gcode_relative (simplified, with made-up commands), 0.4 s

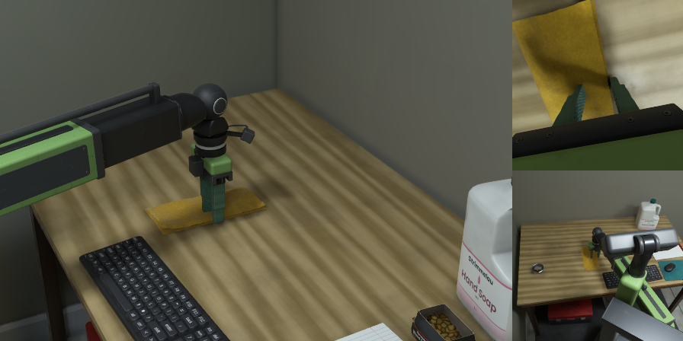R 419 565 16, -1 0 -100, 64 -77 0, 44. Camera 886 -944 948, -21 86 -47, 97 23 -1

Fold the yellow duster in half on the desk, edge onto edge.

G91 G1 X-0.5 Y0.6 Z-1.1
